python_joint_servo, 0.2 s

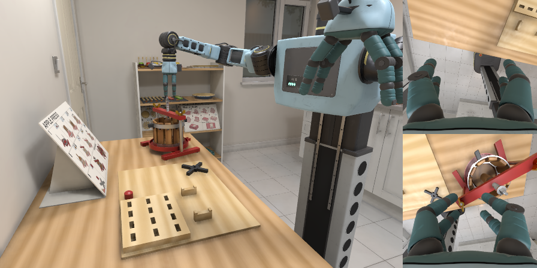R joints 66 99 -54 102 -85 101 -61, 360 -520 1078, 1 -2 -100, -42 -91 2, 40, tips 18 -29 131, 19 28 131, -19 28 131, -19 -28 131. L joints 123 66 -96 109 -69 108 -45, 410 291 1167, 0 0 -100, 0 -100 0, 112, tips 19 66 131, 19 -66 131, -19 -66 131, -19 66 131. Torso joints 724. Base. Camera 814 512 1212, -49 -82 -28, -86 51 0
right.servo_j([1.145, 1.731, -0.935, 1.778, -1.484, 1.760, -1.065])
right.gripper.move(0.040)
right.move_thumb(0.018, -0.029, 0.131)
right.move_index(0.019, 0.028, 0.131)
right.move_middle(-0.019, 0.028, 0.131)
right.move_ring(-0.019, -0.028, 0.131)
left.servo_j([2.143, 1.152, -1.681, 1.894, -1.211, 1.886, -0.784])
left.gripper.move(0.112)
left.move_thumb(0.019, 0.066, 0.131)
left.move_index(0.019, -0.066, 0.131)
left.move_middle(-0.019, -0.066, 0.131)
left.move_ring(-0.019, 0.066, 0.131)
torso.move(0.724)
base.move(0.000, 0.000, 0.000)

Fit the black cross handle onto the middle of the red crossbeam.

right.servo_j([1.114, 1.701, -0.958, 2.030, -1.452, 1.685, -1.118])
left.servo_j([2.143, 1.152, -1.680, 1.895, -1.211, 1.885, -0.784])
